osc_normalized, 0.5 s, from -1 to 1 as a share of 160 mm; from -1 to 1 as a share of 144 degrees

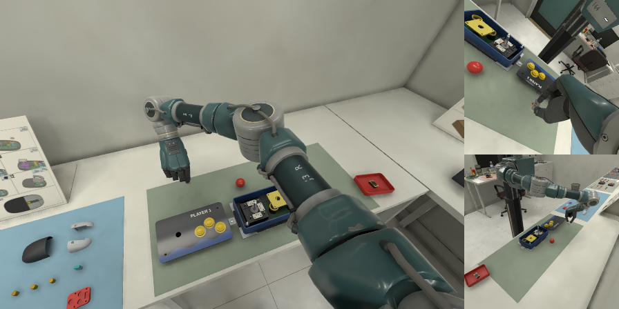R 550 -25 97, -2 0 -100, -100 -3 2, 2, tips 15 35 125, 16 60 126, 7 44 68, -10 41 61, -21 40 55. Base. Head -20 46. Camera 131 -30 607, 65 -24 -72, -34 -94 0

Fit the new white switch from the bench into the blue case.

[0.002, 0.010, 0.000, -0.001, 0.000, 0.000, 1.00, 0.000, 0.000, 0.000, 0.000, 0.000, 0.000, 0.000, 0.000, 0.000, 0.000, 0.000, 0.000, 0.000, 0.000, 0.000, -0.153, -0.278, 0.000, 0.000, 0.000]
